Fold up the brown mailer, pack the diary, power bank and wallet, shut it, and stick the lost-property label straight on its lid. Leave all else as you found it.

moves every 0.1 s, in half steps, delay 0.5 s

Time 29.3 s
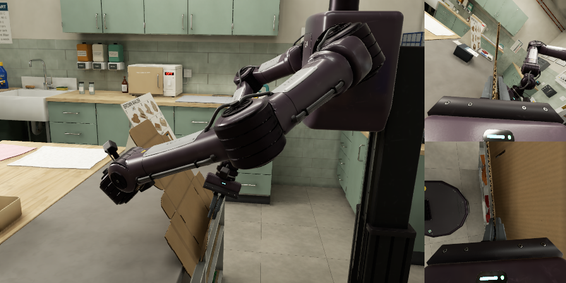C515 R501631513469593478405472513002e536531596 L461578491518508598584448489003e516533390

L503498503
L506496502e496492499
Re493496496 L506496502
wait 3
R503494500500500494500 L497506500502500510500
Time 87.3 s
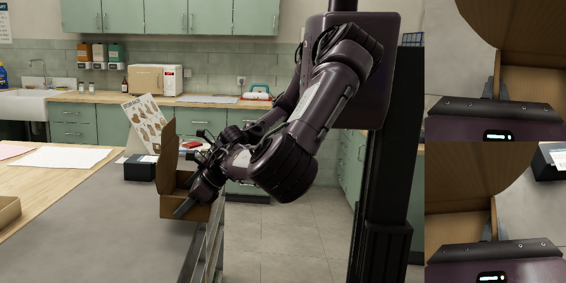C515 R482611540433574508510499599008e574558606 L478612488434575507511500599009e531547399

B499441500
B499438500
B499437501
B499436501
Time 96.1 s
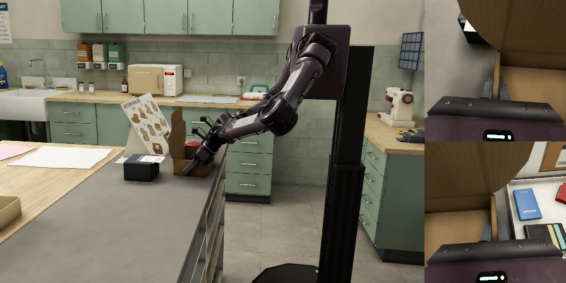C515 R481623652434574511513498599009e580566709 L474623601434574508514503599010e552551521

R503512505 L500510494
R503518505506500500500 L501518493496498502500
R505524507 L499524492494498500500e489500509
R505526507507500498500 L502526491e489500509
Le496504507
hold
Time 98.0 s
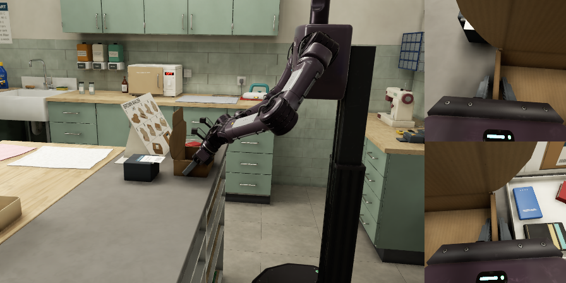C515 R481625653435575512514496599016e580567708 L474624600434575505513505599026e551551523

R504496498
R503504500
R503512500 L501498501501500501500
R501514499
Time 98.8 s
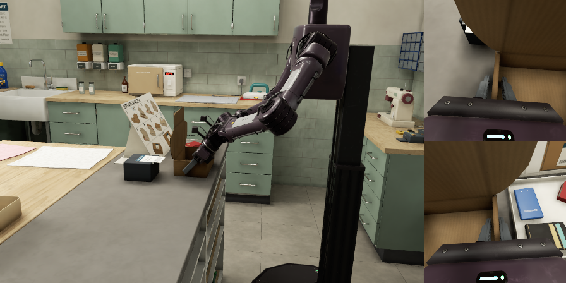C515 R481623652433574509514500599016e581567708 L474622600433574506513504599026e551551521

R502508507508500499500
R502508504507498501500
R500508506507500501500
R502508507507500501500
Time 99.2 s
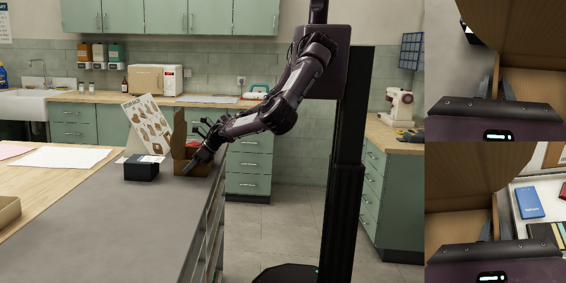C515 R481624651434574511514498599016e580567708 L474622600433574506513504599026e551551522

R502508507507500501500
R502510507509500502500
hold
R502514504504500501500
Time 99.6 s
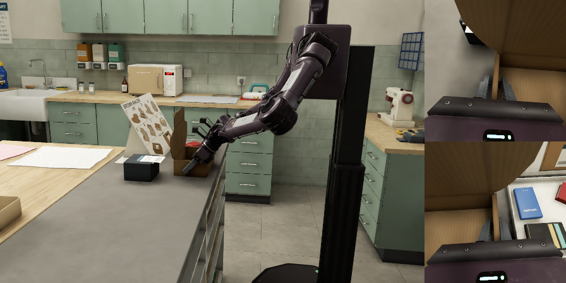C515 R481624652435575515514492599016e578566707 L474622600433574506513504599026e551551522

R502518504
R502518504
hold
hold
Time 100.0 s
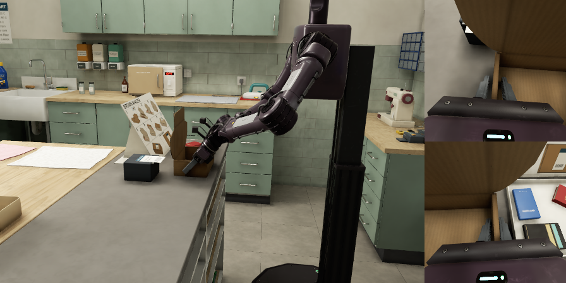C515 R481624653435574518514488598016e576565707 L474622600433574506513504599026e551551522

R501506501496500504510
R500496500489500506500
R500488500489500506500
R501484501490500505500
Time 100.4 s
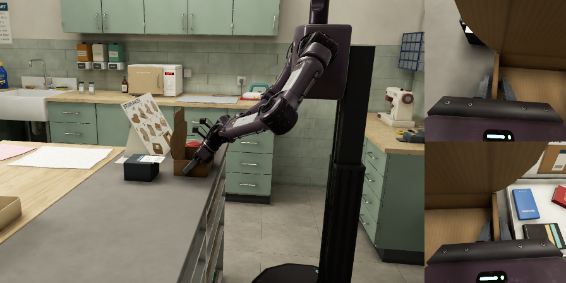C515 R482625653436575518513488598016e576566707 L475622600433574506513504599026e551551522

hold
R503494500
hold
hold
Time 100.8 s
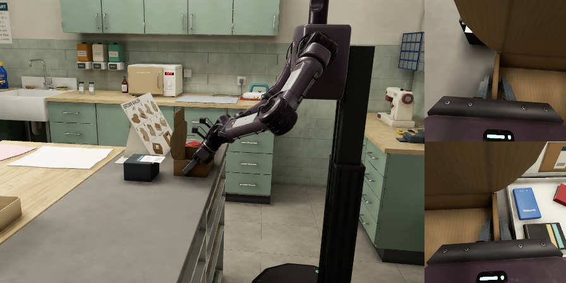C515 R481624652435575514514493599020e579567708 L474622600433574506513504599026e551551522

R501500501
hold
hold
R503510500503500500500
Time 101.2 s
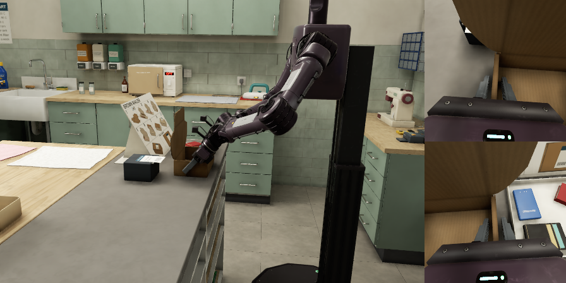C515 R481622652434574511513497599026e580567709 L474622600433574506513504599026e551551521

R501520501506500500500
R501522501506500500500
R502524504506500500500
R502524504506500500500e484498497
hold
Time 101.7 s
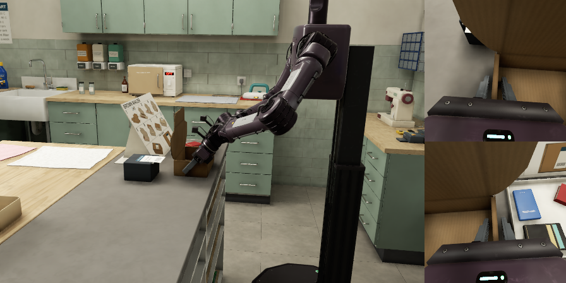C515 R481624652434574513513495599026e580567708 L474622600433574506513504599026e551551521

hold
R500516503
R500500500498500506500
R500484500492500506500
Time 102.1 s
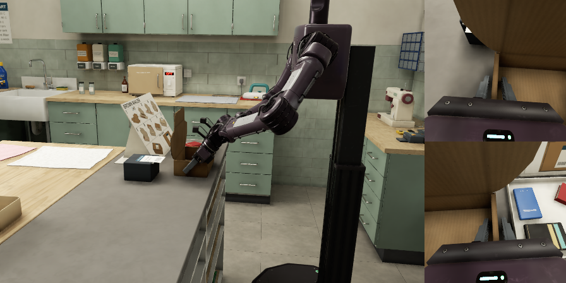C515 R481625652435575514513493599026e578566708 L475622600433574506513504599026e551551522

R500480500
hold
hold
hold
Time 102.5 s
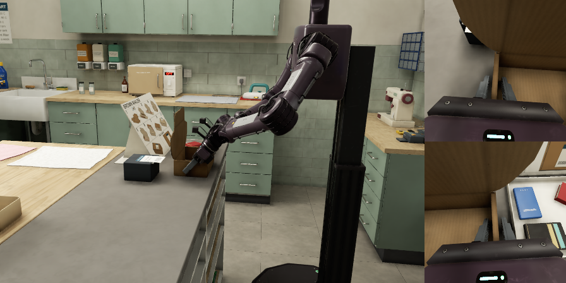C515 R482625652436575514513493599026e579567708 L474622600433574506513504599026e551551522

hold
hold
R502500504
R502498504
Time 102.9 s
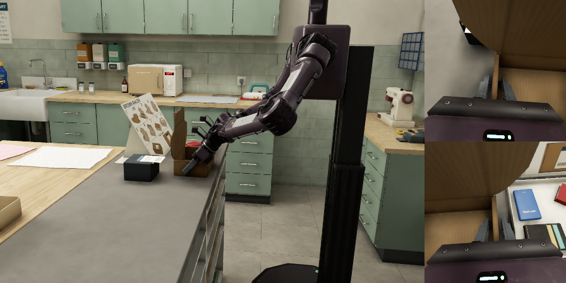C515 R481622652434574512513496599026e580566709 L474622600433574506513504599026e551551521

hold
hold
hold
R512474495486492501500 L513472501513510498500
R524446491475482502500 L524444503524518494500
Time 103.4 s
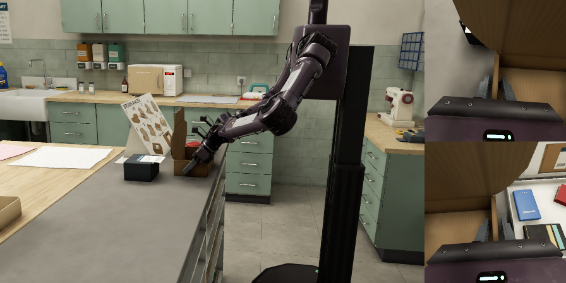C515 R481622653434574512513496599026e580566709 L474622600433574506513504599026e551551521

R529434491472478505500 L530434502528520495500e526460446
R528438495475478504500 L530438500527522497500e521452449
R529460512479474497500e550502510 L526460483521528492500e520446451
R532482531481468491500e528488525 L525482463515534484500
R536490540482462487500e506470548 L524488455513538482500
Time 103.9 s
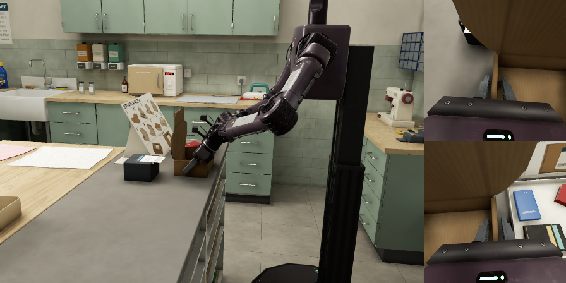C515 R483616651433575500507506600026e588567712 L476616601436574517520495598026e555548516

R545490548479454487500e499456561 L531486444517544483500
R554486556474450490500 L537482434523550483500
R560480559468448493500 L540478428529552485500
R550480558471450496511 L537476428528554493500
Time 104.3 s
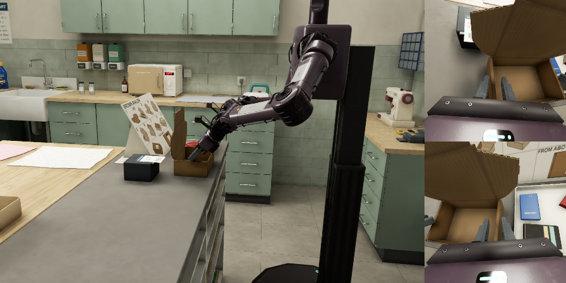C515 R490607654437573474487523596026e599567716 L483607597447574542539477589026e559536504

R491490556500464494500 L513484440500556518500
R428500551529480491523 L490494454472558547503
R399504547543484490500 L480498459461564556500
R400504550548484491516 L480498459459566555504
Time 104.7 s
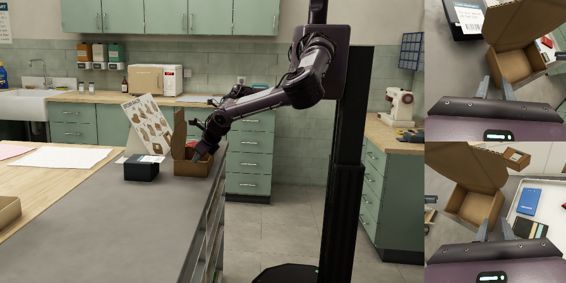C515 R499604664455570445460539583026e601557729 L489604585472571565561461569026e564523497

R410500554546484490500 L485496460459568549500
R421498559545484489511e370418463 L488494462462566543500
R448498580546484487500e393404473 L494496476476544527500
R475500604547484489512e424410478 L500498494491516510500
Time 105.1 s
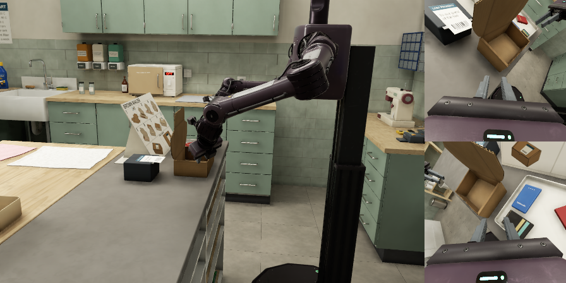C515 R490603677475579444442534574049e580550730 L490602571488575566594487532026e562520497

R508510606544482486500e451428483
R531520597541482483500e469448486
R528518562528490490500e482476490 L504498501
R511506521511496496500
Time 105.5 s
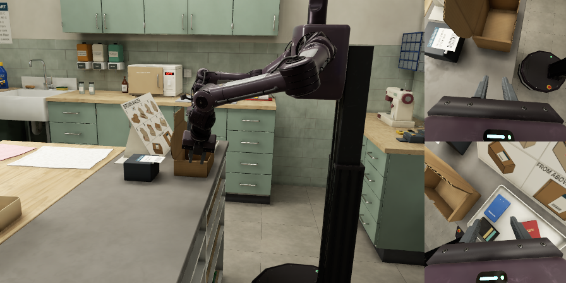C515 R474604688486594468436516575072e554534723 L486601564489586550598519490030e559519498

hold
hold
hold
hold
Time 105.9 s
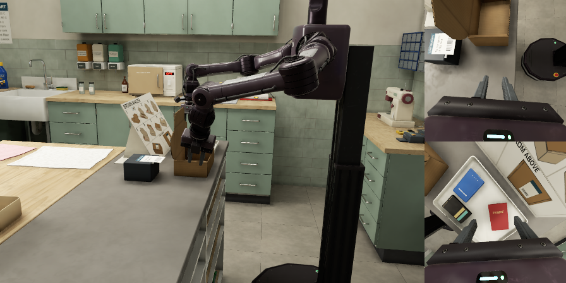C515 R476606709499600498427501569084e547523721 L486601564488586549597521486030e559518498

R506500500
R507500498 L504496501
hold
hold
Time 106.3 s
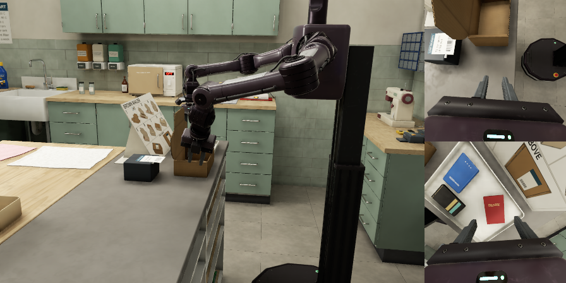C515 R476607710500600500427500568084e547523721 L486601564488586549597521486030e559518498

hold
R504524501e494504489
R506550502e492508485
R506558502
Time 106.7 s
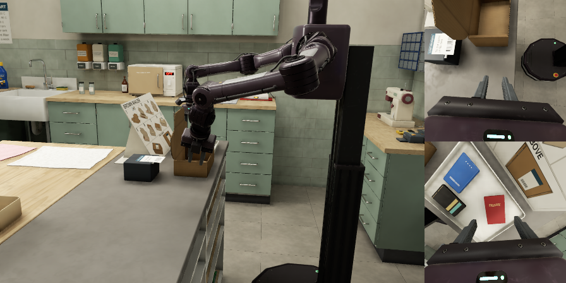C515 R476607710500600500427500568084e547523721 L486601564488586549597521486030e559518498

R504552501 L501498501
R507544501
R506532500
R504526501
R504526501
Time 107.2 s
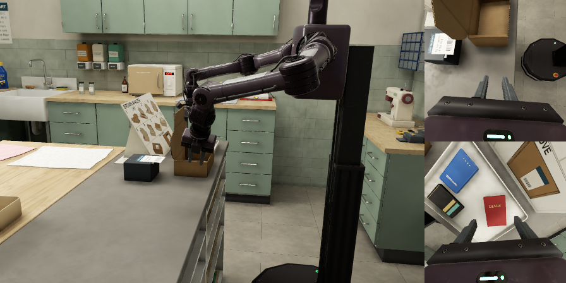C515 R477615710500600500427500568084e546525719 L486601564488586549597521486030e559519498

R503516500
hold
hold
R504498501500500500460
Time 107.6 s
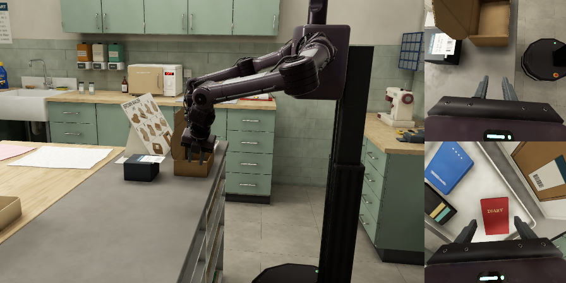C515 R477625710500600500427500568084e546528716 L486601564488586549597521486030e559518498

R504498501500500500460
R503498500499500501460
hold
R506498500500500500500
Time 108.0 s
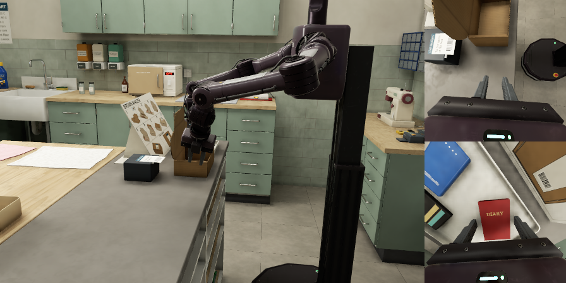C515 R477627710500600500427500568084e545529715 L486601564488586549597521486030e559519498

R506498500500500500460
R504498501500500500490
R504498501500500500490
R504498501500500500490
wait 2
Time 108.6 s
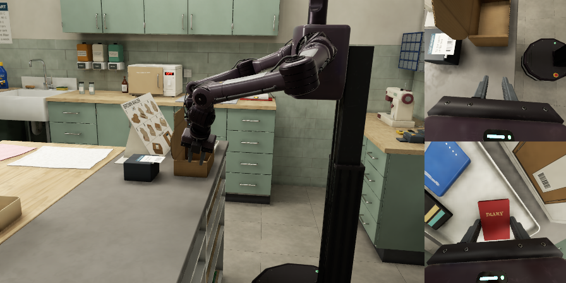C515 R477627710500600500427500568061e546529716 L486601564488586549597521486030e559519498

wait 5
R504496501
hold
hold
hold
R503444500
R500394494500502500500
R490388469500510500500
R481414437500520500500e469456475
R485450409500528500500e461456463
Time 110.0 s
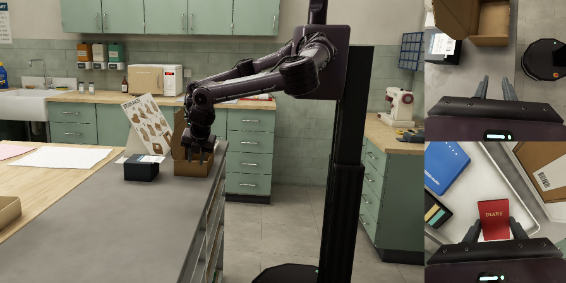C515 R477627710500600500427500568061e546529716 L486601564488586549597521486030e559519498

R503482394500534500500e467470465
R547496405500536500500e494482500
R585496423500538500500e513476528
R590498422497538500500e508472518
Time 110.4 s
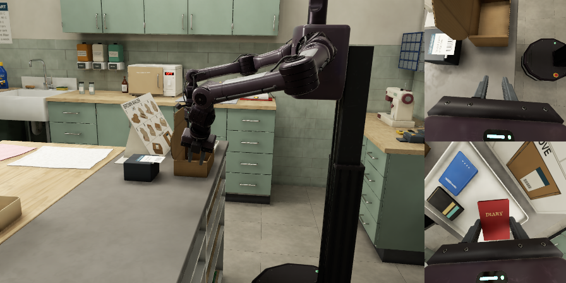C515 R475607706499600500431500572061e545520719 L487601564488586549597521486030e559518498

R575500409497538500500e488468489
R537500391499538499500e463474448
R503500379500536497500e451492417
R481498376500536500500e451508401
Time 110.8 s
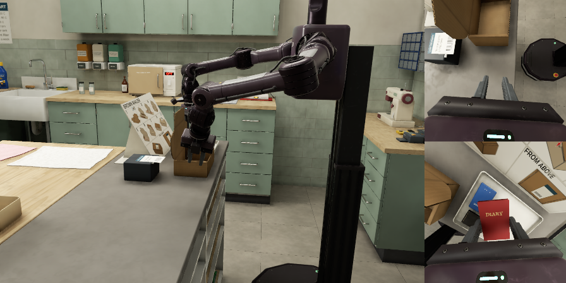C515 R479603684499600501452499587061e543514719 L486601563489586549597521486030e559518498

R479504382500534500500e460518395
R480518389499524501500e471524394
R484542403499512501500e480534389
R489576440499504501500
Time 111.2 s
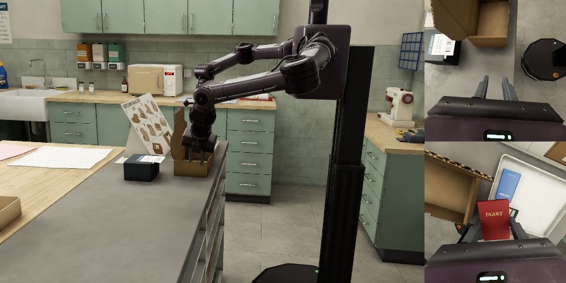C515 R492603662500600500479500598061e537509710 L487601564488586549597521486030e559518498

R496600478
R500582500
R502546504
R504520504
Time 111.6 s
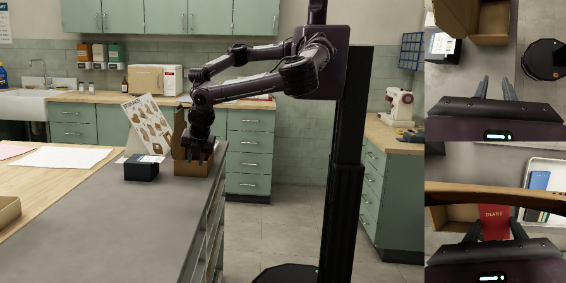C515 R486609634501600501501499600061e531514687 L486601564488586549597521486030e559518498

R504504504
hold
hold
hold
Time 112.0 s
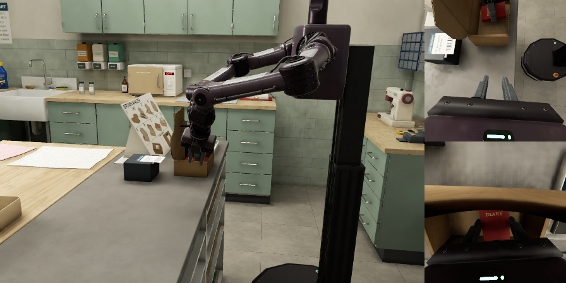C515 R485625630500600500501500600061e532524678 L486601564488586549597521486030e559518498

hold
R502498504
hold
hold
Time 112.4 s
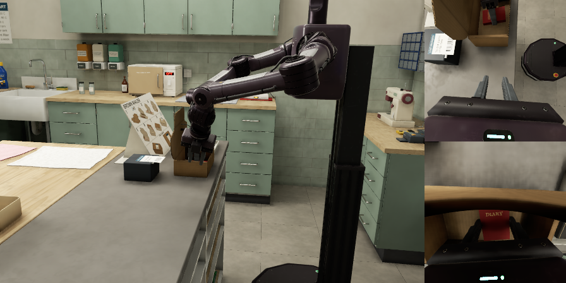C515 R486626630500600500501500600061e532524678 L486601564488586549597521486030e559518498

R503498503
hold
hold
R503498503500500500516
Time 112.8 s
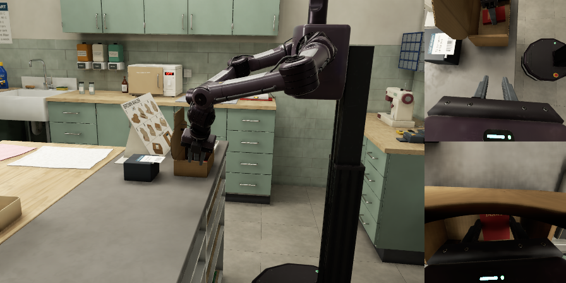C515 R485626631500600500501500600061e532524678 L486601564488586549597521486030e559518498

hold
hold
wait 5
R504484501
R504456501
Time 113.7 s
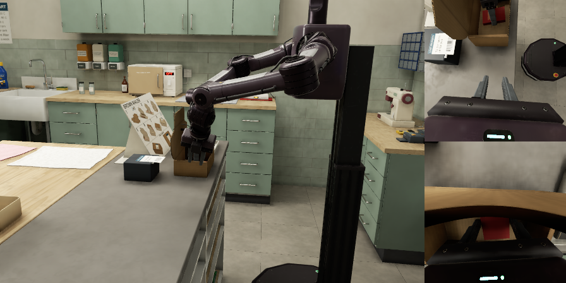C515 R485626631500600500501500600077e532524678 L486601564488586549597521486030e559518498

R503426505
R505402507
R507406528500502506496
R512432564502504513500
R516462597501506520494
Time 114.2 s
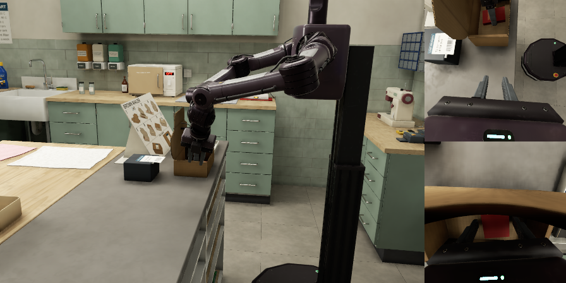C515 R485622630500600500501500600077e532522680 L486601564488586549597521486030e559518498

R515484610502506525500e538484614
R517500614502506528500e551490609
R515502610502508528500e560498601
R503514599502508528496e560506583
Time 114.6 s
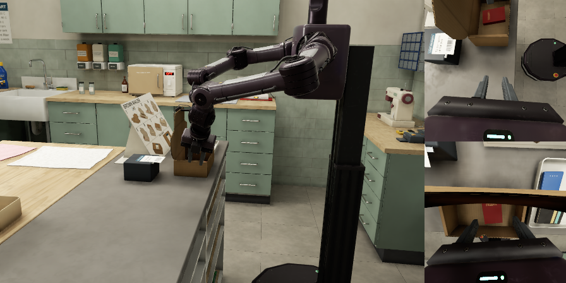C515 R486604637495600501502499600077e532513694 L486601564488586549597521486030e559518498

R481536585502506528500e552518559
R475538561501504523500e533514535
R488520529e513510512
Re501504501
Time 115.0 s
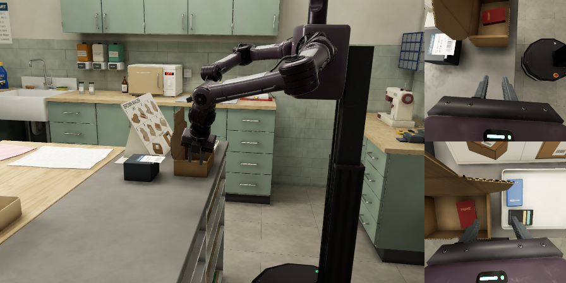C515 R489602662474597503508499600071e543511720 L486601564488586549597521486030e559518498

hold
hold
hold
hold
